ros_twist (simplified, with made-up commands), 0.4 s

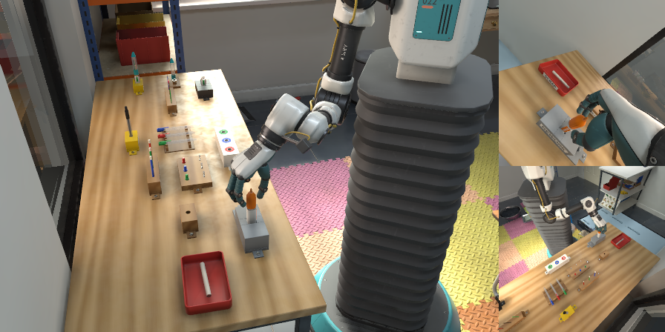R 413 -364 124, 0 0 -100, 75 -66 0, 34, tips 15 22 124, 24 71 125, 6 71 125, -10 40 64, -21 39 58. Base. Camera 1201 -44 804, -76 -31 -57, -37 93 -1

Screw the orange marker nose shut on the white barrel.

twist: {linear: {x: 0.001, y: -0.002, z: 0.003}, angular: {x: 0.00, y: -0.01, z: 1.91}}
gripper: {position: 0.033}
thumb: {thumb_x: 0.000, thumb_y: 0.000, thumb_z: 0.000}
index: {index_x: 0.000, index_y: 0.000, index_z: 0.000}
middle: {middle_x: 0.000, middle_y: 0.000, middle_z: 0.000}
ring: {ring_x: 0.000, ring_y: 0.001, ring_z: 0.002}
little: {little_x: 0.000, little_y: 0.000, little_z: 0.000}
cmd_vel: {linear: {x: 0.000, y: 0.000}, angular: {z: 0.000}}
